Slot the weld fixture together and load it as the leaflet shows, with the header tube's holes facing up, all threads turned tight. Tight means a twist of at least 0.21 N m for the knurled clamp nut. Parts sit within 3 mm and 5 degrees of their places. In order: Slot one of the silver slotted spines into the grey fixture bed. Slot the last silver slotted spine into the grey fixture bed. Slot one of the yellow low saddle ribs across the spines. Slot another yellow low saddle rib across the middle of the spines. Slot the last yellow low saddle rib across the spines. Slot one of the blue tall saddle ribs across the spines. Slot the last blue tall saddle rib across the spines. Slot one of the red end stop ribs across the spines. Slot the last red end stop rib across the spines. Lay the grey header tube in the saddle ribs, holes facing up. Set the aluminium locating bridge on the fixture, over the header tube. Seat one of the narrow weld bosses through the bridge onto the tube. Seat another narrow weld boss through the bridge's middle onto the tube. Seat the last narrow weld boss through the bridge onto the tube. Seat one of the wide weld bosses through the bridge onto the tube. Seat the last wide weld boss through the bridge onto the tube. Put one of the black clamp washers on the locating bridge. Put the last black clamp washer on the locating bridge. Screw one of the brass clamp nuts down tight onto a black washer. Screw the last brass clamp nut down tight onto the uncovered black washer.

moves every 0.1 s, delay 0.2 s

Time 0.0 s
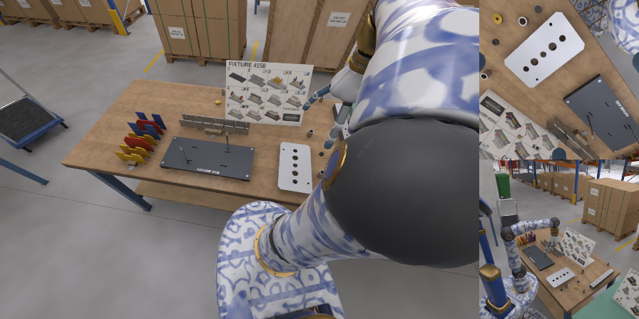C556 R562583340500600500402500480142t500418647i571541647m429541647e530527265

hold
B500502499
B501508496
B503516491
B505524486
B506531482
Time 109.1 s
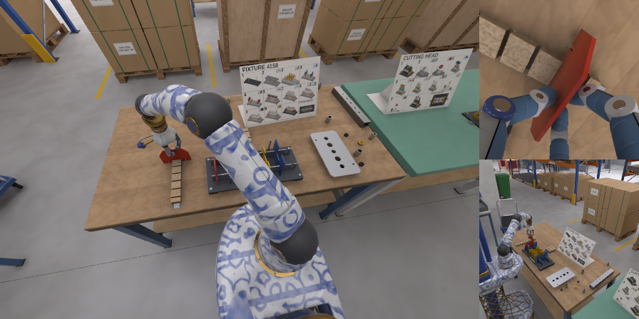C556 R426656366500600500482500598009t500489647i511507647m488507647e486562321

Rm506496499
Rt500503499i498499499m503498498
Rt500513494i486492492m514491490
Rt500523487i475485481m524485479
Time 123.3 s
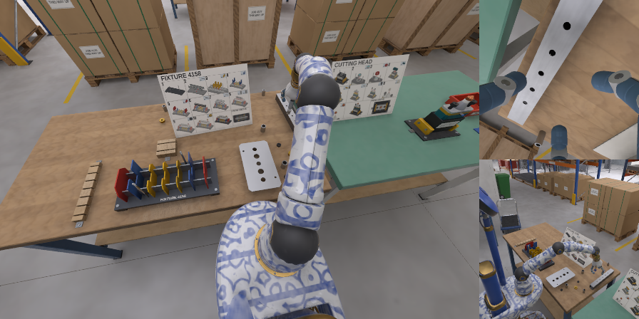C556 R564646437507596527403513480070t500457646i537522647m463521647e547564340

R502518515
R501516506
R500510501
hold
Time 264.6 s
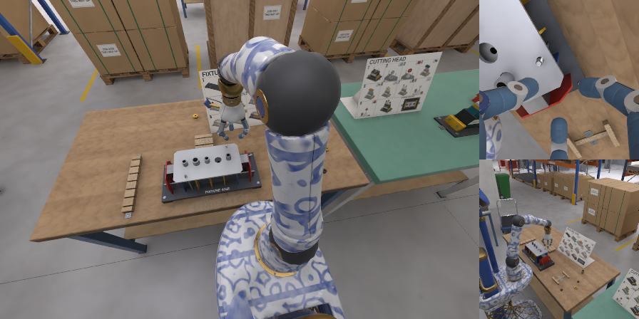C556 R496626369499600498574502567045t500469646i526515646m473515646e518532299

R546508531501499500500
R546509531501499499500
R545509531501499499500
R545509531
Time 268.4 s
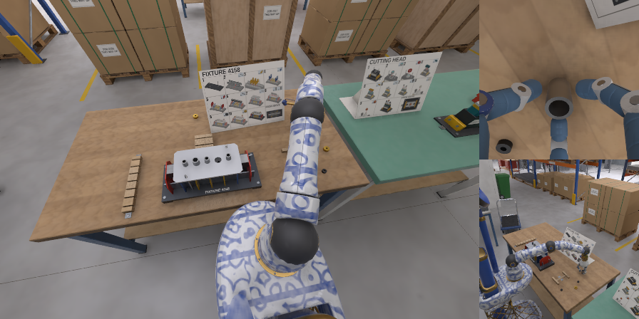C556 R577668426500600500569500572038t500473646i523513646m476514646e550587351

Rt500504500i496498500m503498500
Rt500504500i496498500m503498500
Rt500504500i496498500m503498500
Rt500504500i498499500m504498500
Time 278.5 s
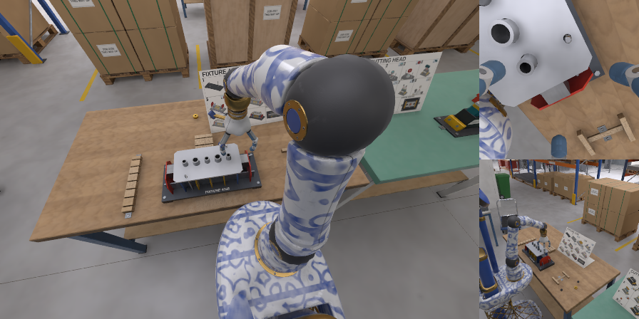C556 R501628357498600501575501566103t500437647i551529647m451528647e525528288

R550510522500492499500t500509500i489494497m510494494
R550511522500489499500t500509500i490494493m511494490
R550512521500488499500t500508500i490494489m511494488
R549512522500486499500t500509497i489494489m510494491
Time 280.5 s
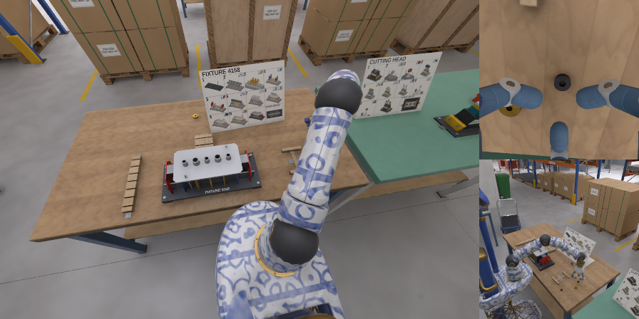C556 R596664400500600499524501597035t500475632i522513632m478513632e557564337

hold
hold
R499499500500500500500
hold
hold
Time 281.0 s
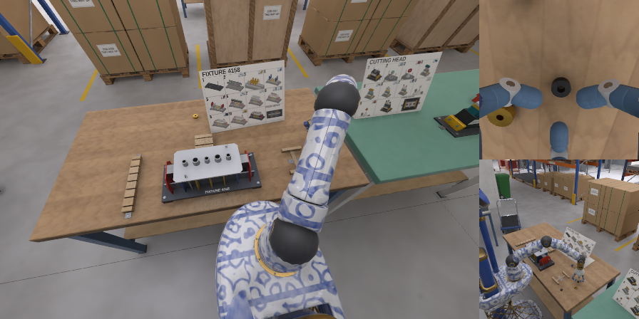C556 R596668400501600500524500597035t500475632i522513632m478513632e559567339

R499502500
R499505501
R499506501
R499506501
R499505500500500501500
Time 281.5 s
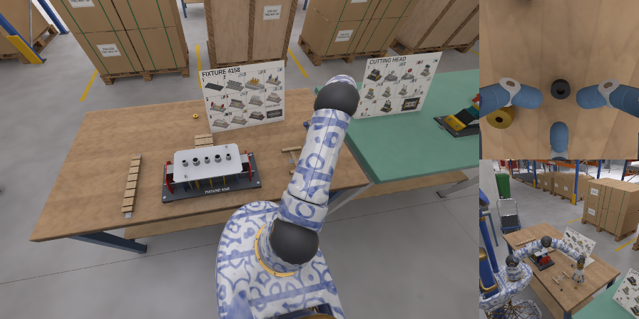C556 R596669400500600500524500597035t500475632i522513632m478513632e559568339

R499505500
R500506500
R500506500
R501506500
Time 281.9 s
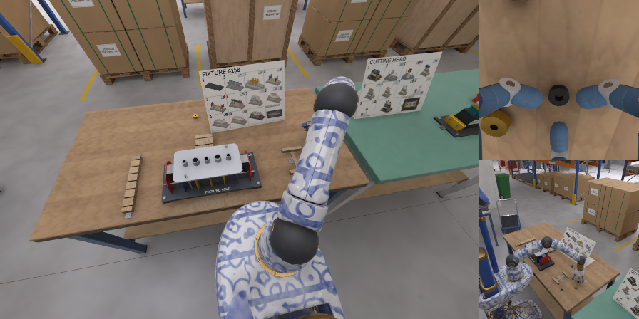C556 R595671401500600500524500597035t500475632i522513632m478513632e559569340

R500506500
R500506500
R500505500
R500505500
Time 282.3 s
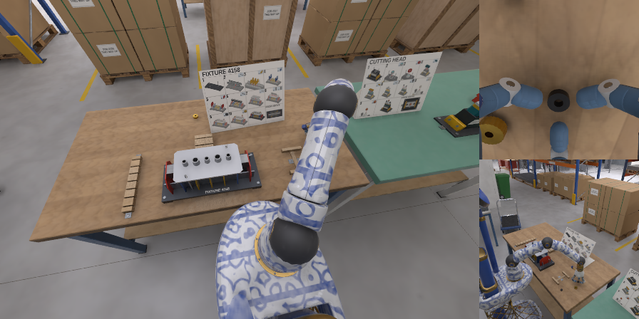C556 R595674401500600500524500597035t500475632i522513632m478513632e560570341

R500505500
R500505499
hold
R500499500
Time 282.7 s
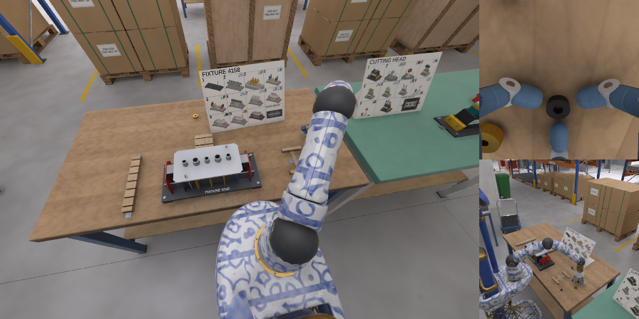C556 R595676401500600500524500597035t500475632i522513632m478513632e560572341

Rm499500501
Ri501499501
hold
hold
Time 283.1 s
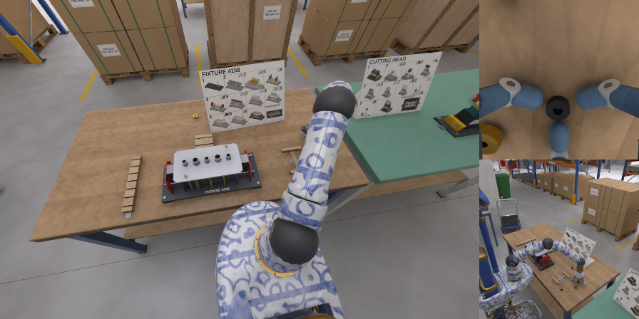C556 R595676401500600500524500597035t500475632i522513632m478513632e560572341

hold
Rt500503500i496498500m503498500
Rt500505500i495498500m504498500
Ri495498500m504498500
Rt500503500i495498500m504498500
Rt500503500i496497500m504497500
Ri496497500m504497500
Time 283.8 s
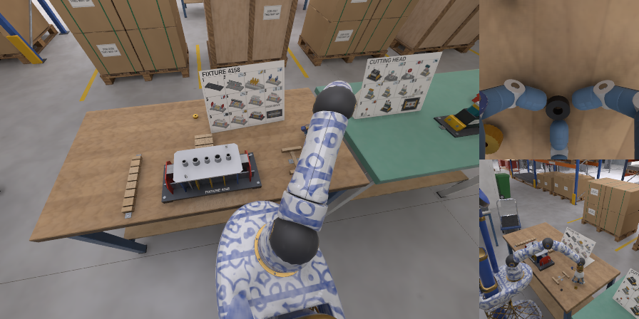C556 R595676401500600500524500597027t500479632i518511633m481511633e560572341

Rt500503500i496497500m504497500
Rt500501500i498499500m501500500
Rt500501499i497499498m503499498
Rt500503498i495497496m505497496
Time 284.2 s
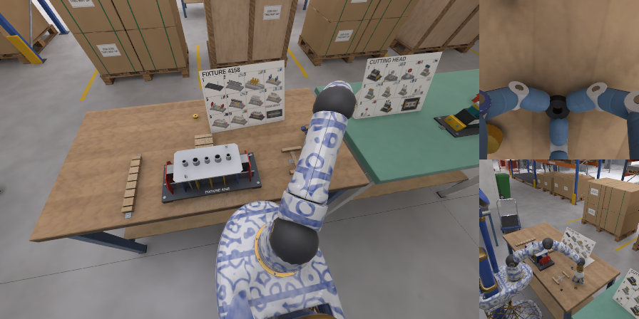C556 R595676401500600500524500597018t500482633i514508633m485508633e560572341

Rt500504497i494497495m506496495
R501498499m506497496
R500495500i495497497m505497497
R500492500
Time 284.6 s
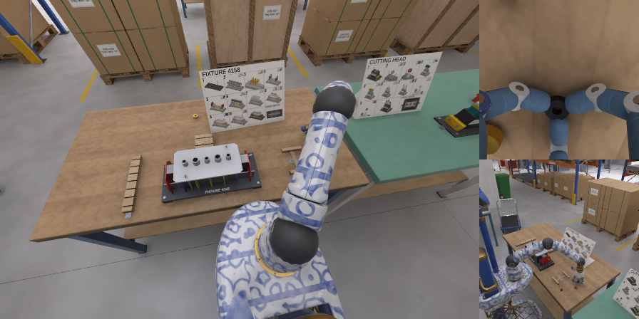C556 R595676401500600500524500597017t500482632i513507632m486508632e560572341

R500489500
R500484499
R497477498
R491469496
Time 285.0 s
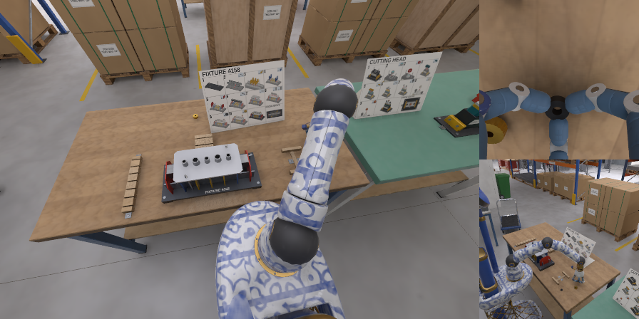C556 R595673401500600500524500597017t500482632i513507632m486508632e560570340

R483465492500499500500
R472465487
R464467483499498500500
R459470480
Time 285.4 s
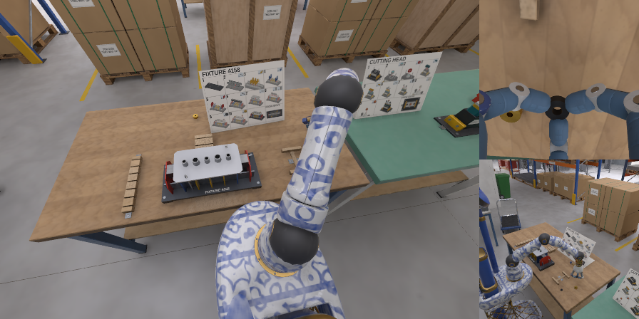C556 R591660398500600500523500597017t500482632i513507632m486508632e556562336

R456474478499499500500
R454478477499499501500
R454481477499498501500
R453483477
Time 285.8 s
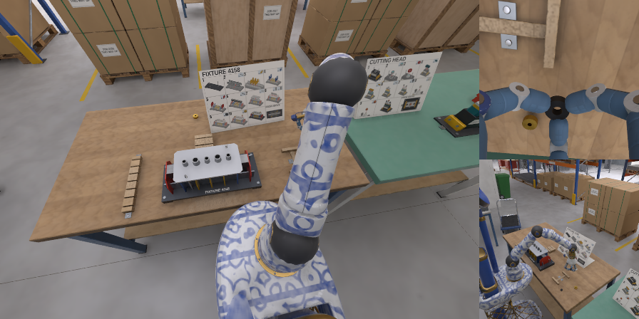C556 R573648389500600500522499598017t500482632i513507632m486508632e546548326

R452484477499498500500
R452486477
R452487476499498500500
R452488476
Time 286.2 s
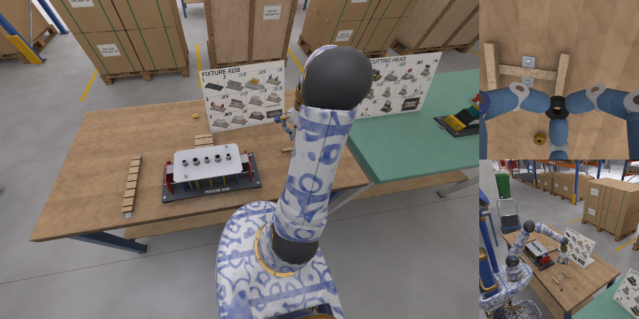C556 R554641380501600500519500598017t500482631i513507632m486508632e537538313

R452488476499498501500
R452489477
R451490477500498501500
R451490476
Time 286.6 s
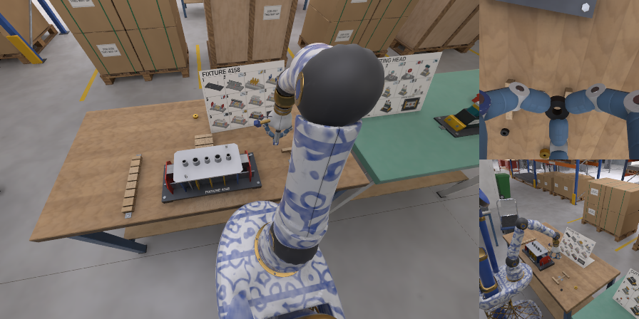C556 R534636369500600500517500599017t500482631i513507632m486508632e531532301

R452490476499498500500
R452491476
R451492477499498500500
R451492477i496496497
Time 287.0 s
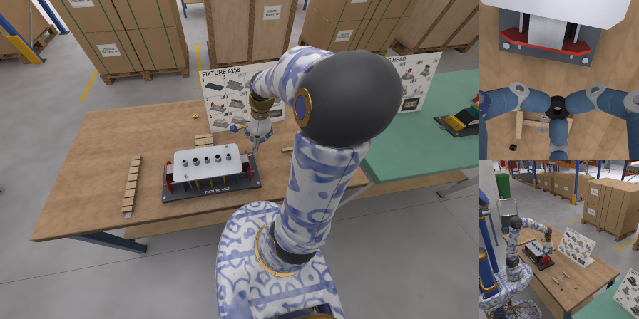C556 R514632359501600500514500599017t500482631i513507632m486508632e529529291

R452493476500498501500
R452493476
R451494476499498501500
R451495477
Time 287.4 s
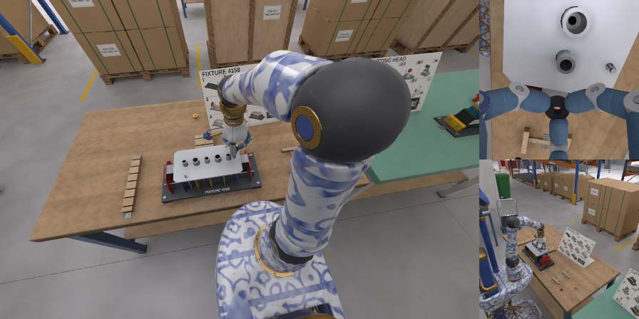C556 R494629349501600501512499599017t500482632i513507632m486508632e527528285

R451496477500498501500
R452498476
R452500476500498501500
R454504477
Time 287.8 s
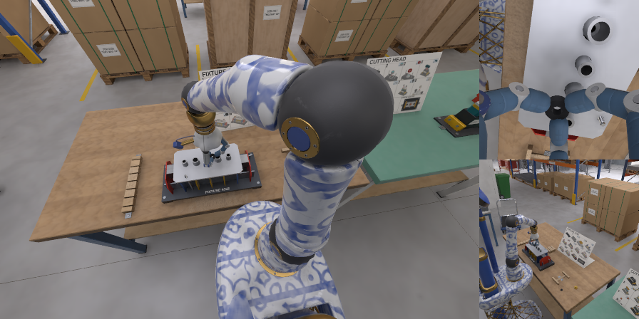C556 R474627338501600501509499600017t500482632i513507632m486508632e523528285

R458508480
R468513485500499500500
R479517490
R489519495499499501500
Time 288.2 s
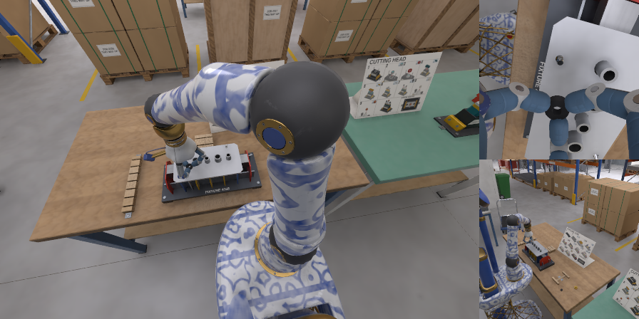C556 R456630329501600500508500600017t500482632i513507632m486508632e516530288

R496517498
R500509500500500501500
R501502500
hold
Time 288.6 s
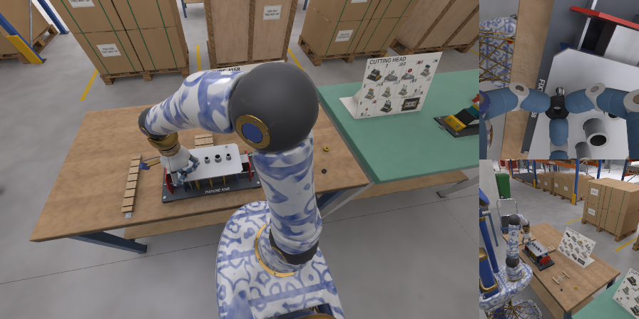C556 R451637327501600499507500600017t500482632i513507632m486508632e511532291

hold
R500501500
R500503501500500501500
R499504502m504496497
R500504502499500501500
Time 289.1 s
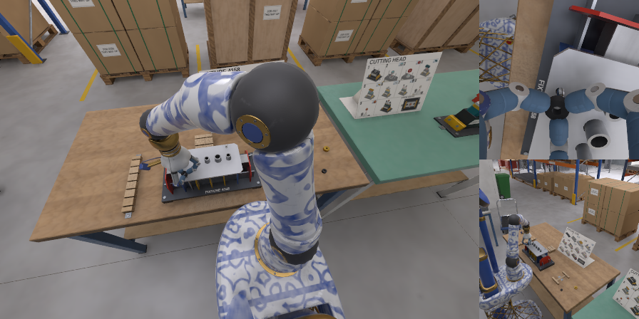C556 R451637327500600500507500600017t500482632i513507632m486508632e511532292

R500505501
R500505500
R500505500
R500505500
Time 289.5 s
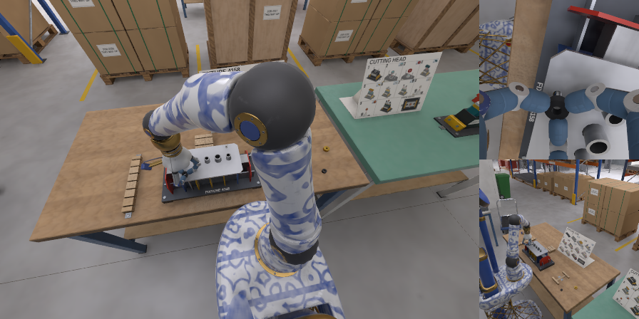C556 R451639328499600499507501600017t500482632i513507632m486507632e510532293

R500506500
R500506500
R500506500
R500505500
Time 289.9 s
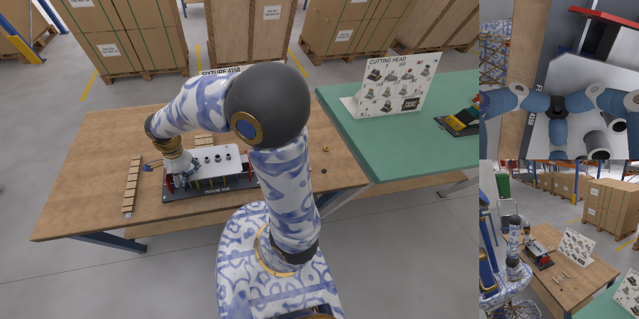C556 R451641328499600499507501600017t500482632i513507632m486507632e509533294

R500504500
R500500500
hold
hold
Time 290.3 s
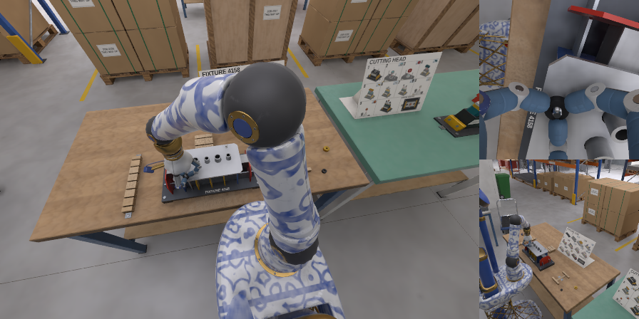C556 R451643328499600499507501600017t500482631i513507631m486507631e509534294

hold
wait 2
R500499500i496497498m504497498
Rt500502499i498499499m502499499
R500498500t500499500i500500499m500500499
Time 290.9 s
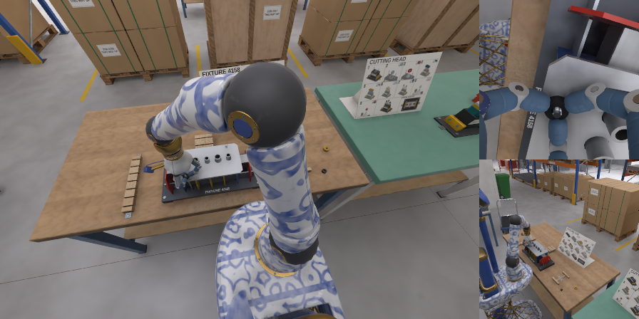C556 R451643328499600499507501600017t500482631i513507631m486507631e509533294

Ri501500500m499500500
R500497500t500498500i502501500m498501500
R500495500t500498500i502501500m498501500
R500488500t500496500i503502500m497502500
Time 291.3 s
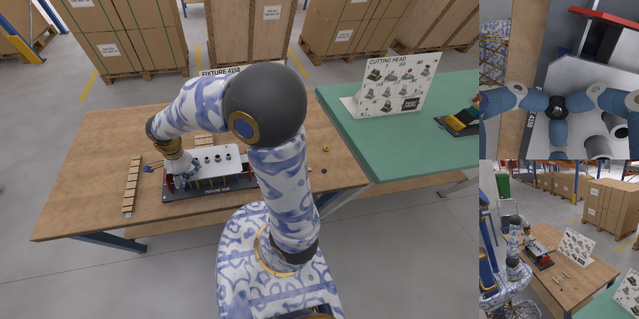C556 R451642328499600499507501600019t500481632i514507632m485508632e509533294

R501481500t500495500i506504500m495504500
R506476502i506504501m495504501
R513476505
R525480511t500499501
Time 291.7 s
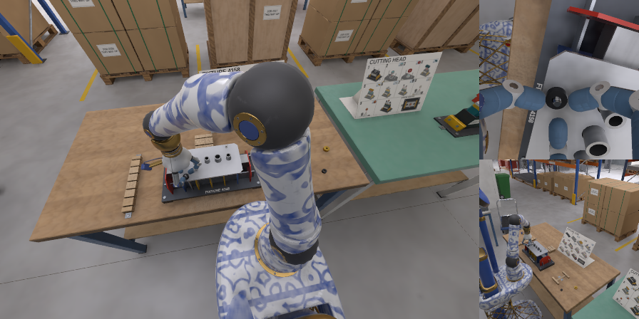C556 R451638328499600499507501600027t500477632i517509632m482510632e511532292

R536485517i501501500
R545491520
R550495521500499499500
R552498521500497499500
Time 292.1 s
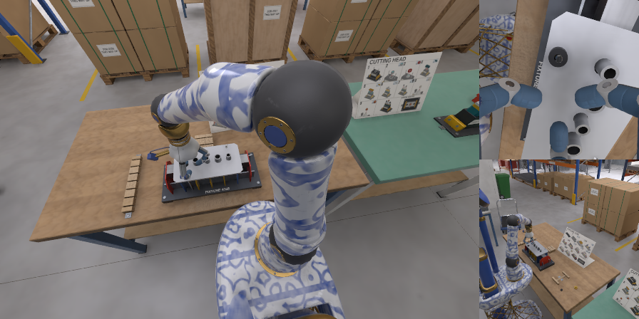C556 R461629332498600499507501600035t500474633i522512633m478512632e518529288

R552500521500494499500
R553502520500492499500
R554504519500491499500
R554505517500490499500
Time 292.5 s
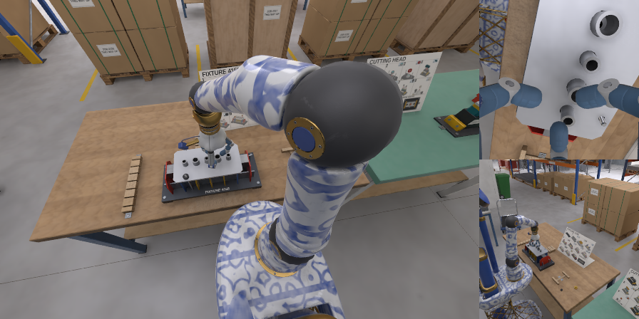C556 R482628341498600499503501600035t500474633i522513632m478512633e525528284

R554505516500489499500
R554506514501488499500
R554506513501488499500
R555507511500487499500
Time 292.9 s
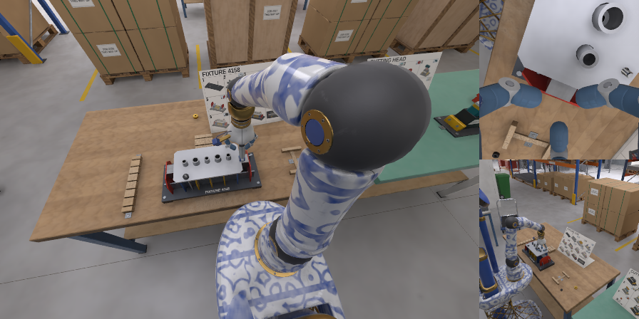C556 R504630349499600499488501599035t500474633i522513632m478512633e529527283

R555508510500486499500
R555509508500486499500
R555509506501486499500
R556510504501486499500
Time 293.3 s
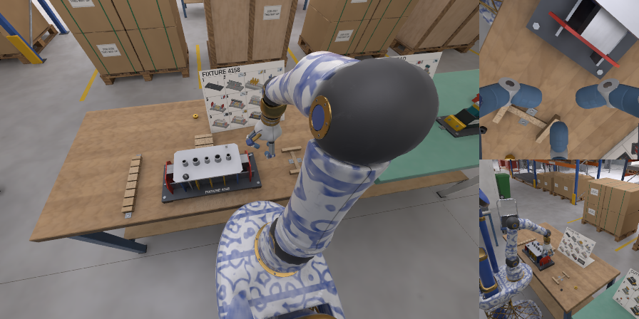C556 R527633354499600499470500595035t500474633i522513632m478512633e532528285

R555510503500487499500
R555512502500487499500
R555513501500488499500
R555515499501489499500
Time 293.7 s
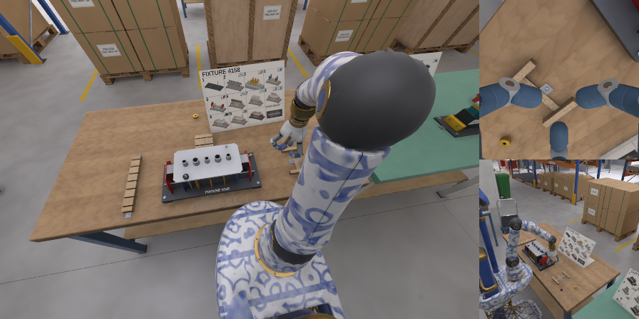C556 R550637356499600500452500588035t500474633i522513632m478512633e535529291

R554517499501489499500
R553520497500490499500
R552522497500491498500
R549527497501493498500
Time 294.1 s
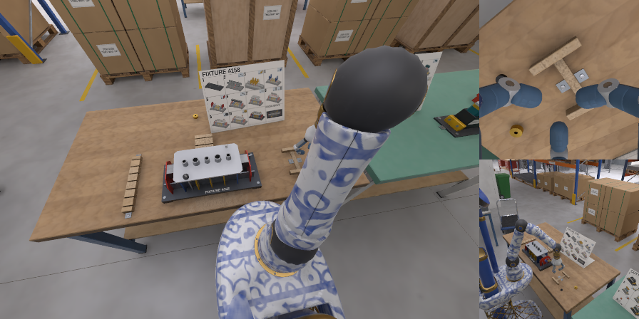C556 R572643356499600500438499578035t500474633i522513632m478512633e541532300

R544531497501494499500
R534535497500496499500
R523536498500498499500
R511532500
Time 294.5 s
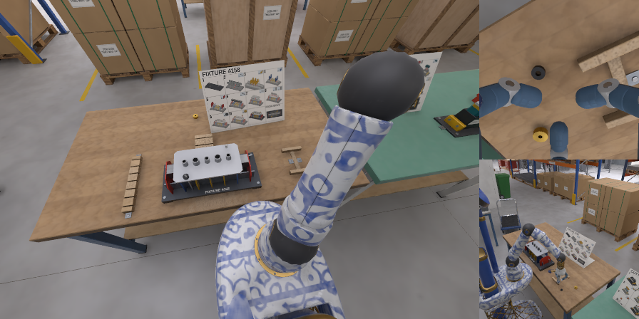C556 R593654355499600500429500571035t500474633i522513632m478512633e552538310

R504524501
R501513500
R499505500
hold
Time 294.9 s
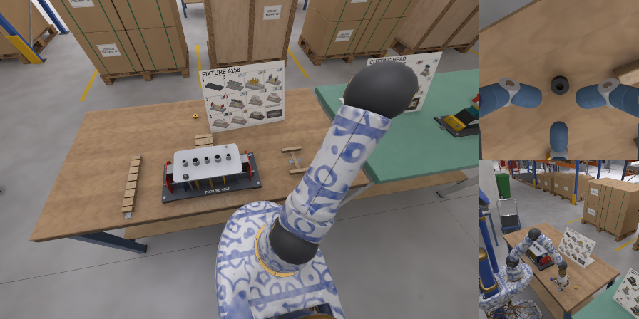C556 R599667354500600500428500569035t500474633i522513632m478512633e559545317

R499500501500499500500
hold
hold
hold
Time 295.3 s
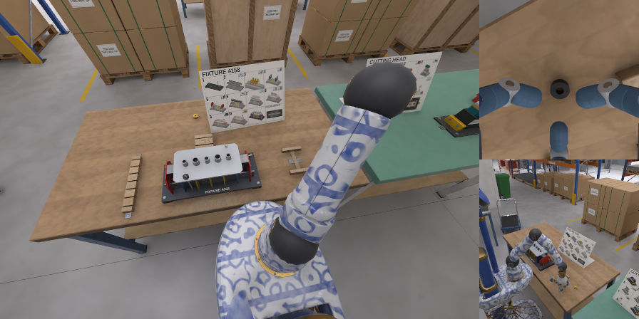C556 R599668355500600500428500569035t500474633i522513632m478512633e560545317

R500502500
R500504500
R500506500
R500506500500501500500
R500506500
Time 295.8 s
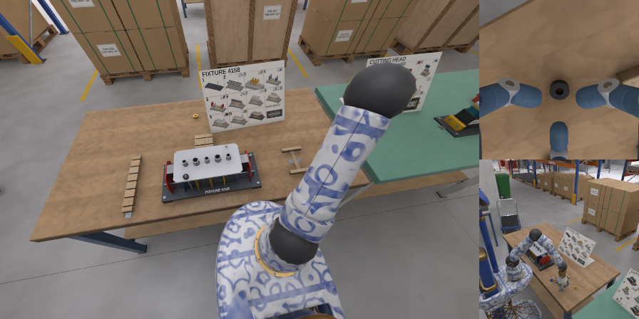C556 R599669355500600500427500569035t500474633i522513632m478512633e560545318

R500506500
R500506500
R500505500
R500505500
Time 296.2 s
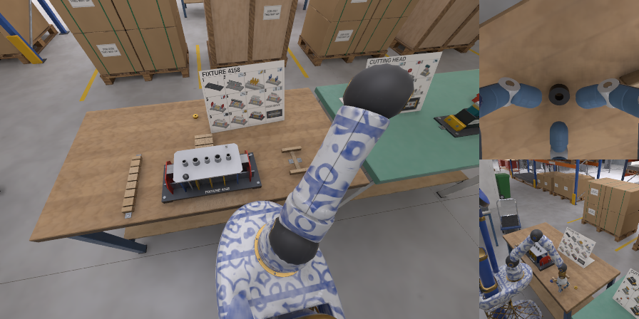C556 R599672355500600500428500569035t500474633i522513632m478512633e561547319

R500506500
R500506500
R500506500
R500505499
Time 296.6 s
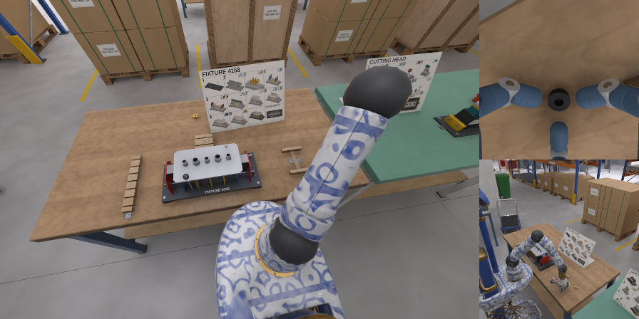C556 R599674355500600500428500570035t500474633i522513632m478512633e562548320

R500506500
R500505500
R500503500
R500500500
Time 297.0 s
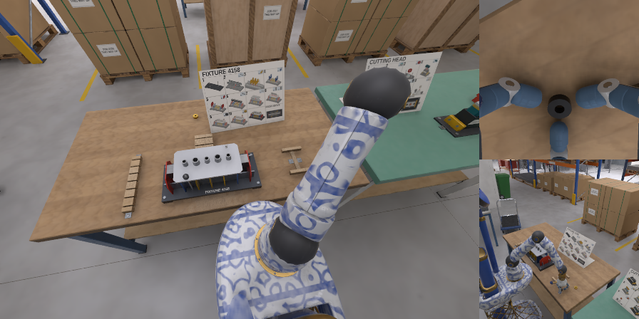C556 R599676355500600500428500570035t500474633i522513632m478512633e563549321

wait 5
Rt500505500i496498500m504498500
hold
Rt500505500i496498500
Rt500503500i496498500m504498500
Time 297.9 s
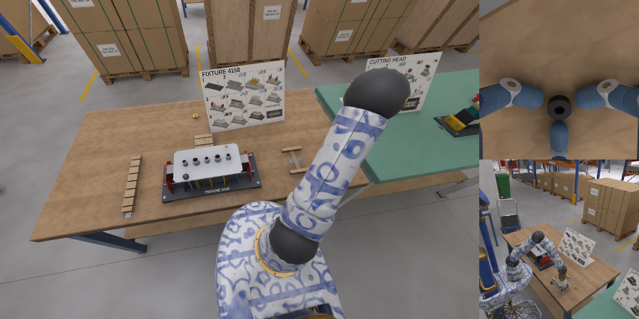C556 R599677355500600500428500570031t500477633i520512632m480512632e563549321

Rt500503500i496498500m504498500
Rt500503500i496498500m504498500
Rt500503500i496497500m504498500
Rt500504500i501500500m499500500
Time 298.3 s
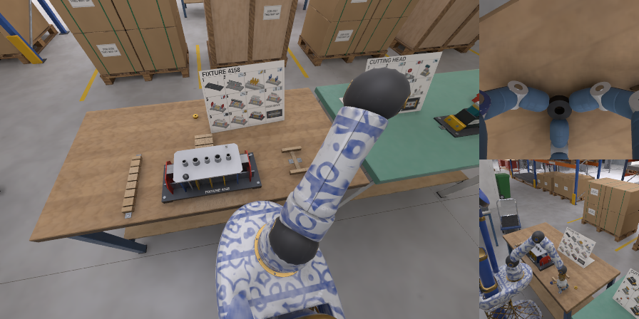C556 R599677355500600500428500570021t500482632i516509632m484509632e563549321

Rt500500499i498499499m502499499
Rt500502498i495497497m505497497
Rt500502498i493496496m507496496
Rt500503498m506497496
R500499500
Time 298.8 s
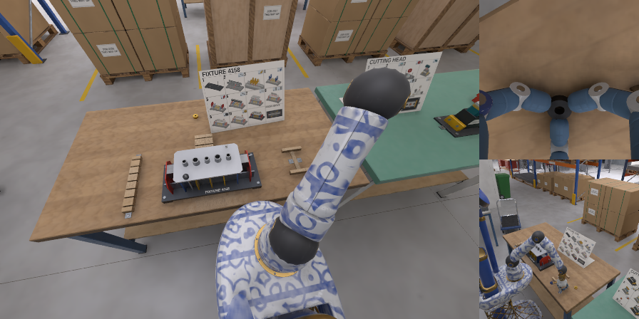C556 R599677355500600500428500570018t500483632i515509632m486509632e563549321

R500497500m505498497
R500494500
R500492500
R499488500
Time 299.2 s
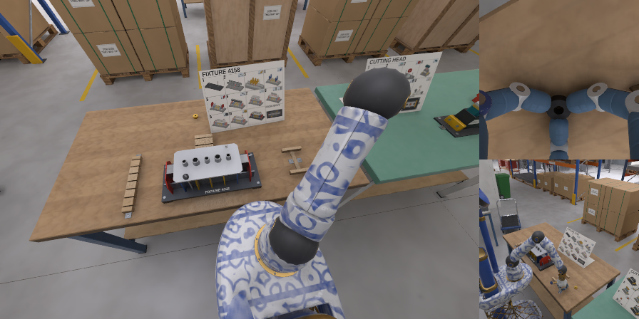C556 R599676355500600500428500570017t500483632i514508632m486508631e563549321

R499482500
R494476500
R484470501500499500500
R471468502
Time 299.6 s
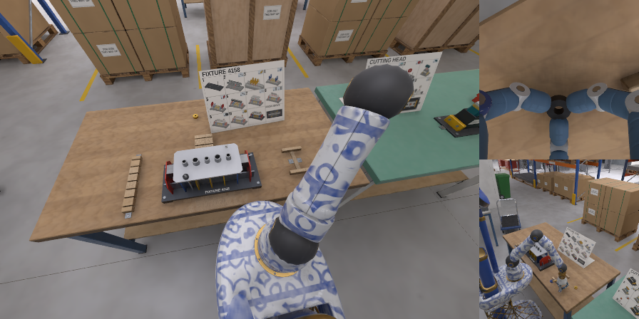C556 R599671355500600500428500569017t500483632i514508632m486508631e561546318

R460468503500498500500
R453472504
R449475504500498501500
R447478504499497501500
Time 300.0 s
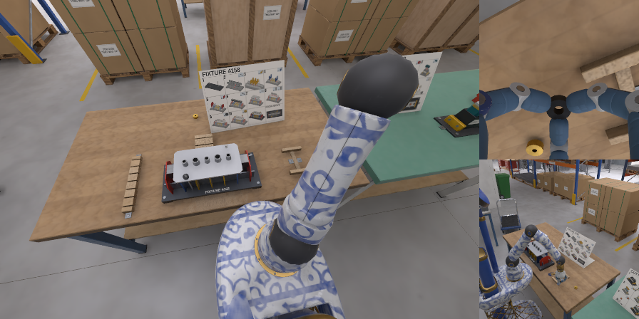C556 R588658355501600501427500568017t500483632i514508632m486508631e551538311

R446479504499497501500
R446481505
R445483505500498501500
R445484505500497501500
